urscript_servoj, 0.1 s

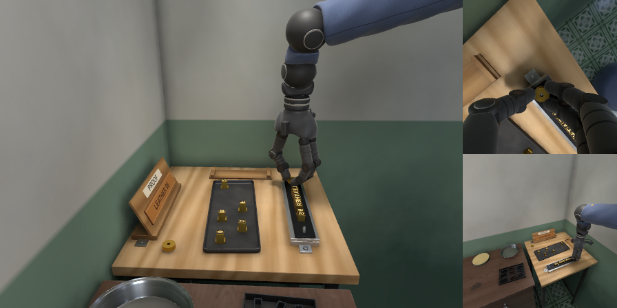R joints 118 38 -129 87 -70 22 -36, 864 -366 45, 0 0 -100, -99 15 0, 13, tips 0 -19 176, 15 16 177, -15 18 177. Torso joints 568. Base. Camera 529 341 406, 56 -75 -36, -80 -60 -1
servoj([2.0636, 0.6647, -2.2565, 1.5214, -1.2207, 0.3924, -0.6276])
rq_move(233)
set_thumb([0.000, -0.019, 0.176])
set_index([0.015, 0.016, 0.177])
set_middle([-0.015, 0.018, 0.177])
set_torso([0.568])
set_base([0.000, 0.000, 0.0000])

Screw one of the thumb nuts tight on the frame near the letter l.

servoj([2.0279, 0.6844, -2.1885, 1.5137, -1.2718, 0.3603, -0.2106])
rq_move(255)
set_thumb([0.000, -0.012, 0.173])
set_index([0.015, 0.012, 0.176])
set_middle([-0.015, 0.013, 0.176])
set_base([0.000, 0.000, 0.0002])
